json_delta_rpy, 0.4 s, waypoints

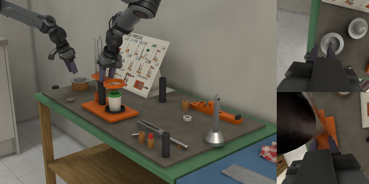R 380 34 940, 0 38 -93, 100 0 0, 38. L 422 429 879, 34 1 -94, 0 -100 0, 32. Base. Camera -523 -1416 1467, 56 76 -33, 80 -60 -1

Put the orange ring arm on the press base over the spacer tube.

{"right": {"position": {"x": 0.8, "y": -0.6, "z": 0.0}, "grip": 0.55}, "left": {"position": {"x": 0.4, "y": -0.1, "z": 0.0}}}
